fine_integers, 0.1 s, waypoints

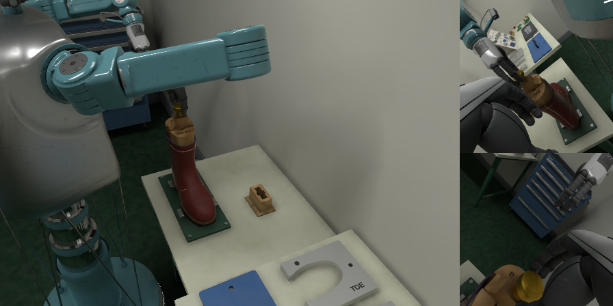R 376 -116 345, 0 0 -100, 34 94 0, 46, tips 14 17 124, 21 78 126, 4 78 125. L 421 110 382, 1 0 -100, 26 97 0, 48, tips 15 -16 125, 21 -79 125, 4 -78 125. Base. Camera -256 -857 924, 60 51 -62, 65 -76 1
37598,-11630,34511,-5381,-30932,8,4592,1412,1713,12418,2095,7783,12555,393,7829,12544,42107,11013,38213,4073,31091,-51,4776,1532,-1551,12455,2080,-7877,12513,397,-7778,12480,0,0,0

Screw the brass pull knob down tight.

37624,-11471,34351,1737,-31351,46,4644,1488,1652,12421,2078,7687,12554,358,7733,12540,42172,10996,38187,4242,31068,-106,4877,1502,-1520,12414,2082,-7943,12514,401,-7783,12476,7,26,2
